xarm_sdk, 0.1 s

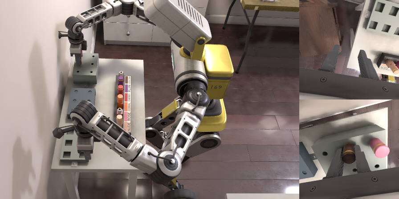R 532 -197 84, 0 0 -100, 0 -100 0, 23. L 421 378 207, 0 0 -100, 0 -100 0, 40. Base. Camera 301 938 1153, -8 -64 -76, -100 3 8
right.set_servo_cartesian([531.5, -197.2, 84.0, 179.9, -0.1, 0.1])
right.set_gripper_position(180)
left.set_servo_cartesian([420.9, 377.5, 206.5, 179.9, 0.0, 0.3])
left.set_gripper_position(309)
base.move(0.0, 0.0, 0.0)

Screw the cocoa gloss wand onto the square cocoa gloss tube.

right.set_servo_cartesian([531.5, -197.2, 89.6, 179.9, 0.0, 0.0])
right.set_gripper_position(142)
left.set_servo_cartesian([421.1, 377.7, 206.6, 179.8, 0.0, 0.3])
